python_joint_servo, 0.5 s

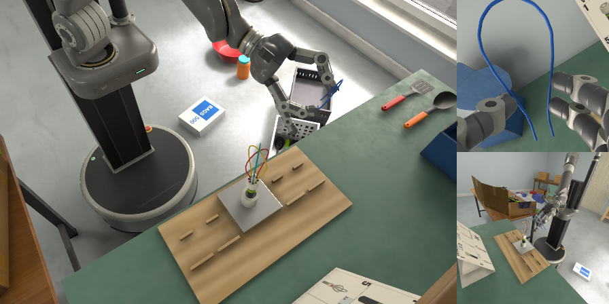R joints -23 12 6 121 34 -33 127, 691 286 366, 91 28 -30, -3 -69 -73, 34, tips 0 -30 176, 30 27 178, 0 28 178, -30 99 175. Torso joints 733. Base. Camera 930 -173 841, -43 36 -83, 62 78 2
arm.servo_j([-0.409, 0.208, 0.102, 2.119, 0.598, -0.568, 2.221])
arm.gripper.move(0.034)
arm.move_thumb(0.000, -0.030, 0.176)
arm.move_index(0.030, 0.027, 0.178)
arm.move_middle(0.000, 0.028, 0.178)
arm.move_ring(-0.030, 0.099, 0.175)
torso.move(0.733)
base.move(0.000, 0.000, 0.000)

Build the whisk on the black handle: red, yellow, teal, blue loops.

arm.servo_j([-0.618, 0.267, 0.049, 2.100, 1.327, -1.101, 1.915])
arm.gripper.move(0.019)
arm.move_thumb(0.000, -0.022, 0.173)
arm.move_index(0.030, 0.022, 0.177)
arm.move_middle(0.000, 0.022, 0.176)
